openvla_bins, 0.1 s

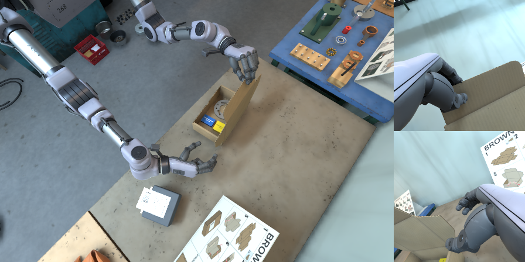R 32 72 643, 69 -51 51, 71 60 -36, 61, tips 15 9 124, 24 85 126, 5 85 125, -11 40 66, -27 38 60. L 174 -174 621, 37 91 19, -36 -6 93, 0, tips 15 -36 123, 21 -55 125, 5 -48 123, -11 -40 63, -27 -38 58. Base. Camera 802, -5 -35 -93

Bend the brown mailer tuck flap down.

128 128 128 128 128 128 161 128 128 128 128 128 128 128 128 128 128 128 128 128 128 128 125 127 131 122 136 125 0 128 128 128 128 128 128 128 129 128 128 128 127 128 128 128 128 128 128
